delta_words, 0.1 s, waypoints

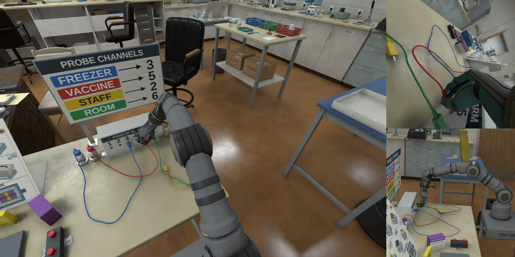R -204 555 551, -19 96 23, -78 0 -62, 8, tips 13 28 104, 20 48 105, 6 49 105. Base. Camera 622, 0 66 75, 100 0 0

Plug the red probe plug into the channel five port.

R left 2 up 1 away 4 tipaway 0 close 8t500512496i499494498m499492496 B500500500
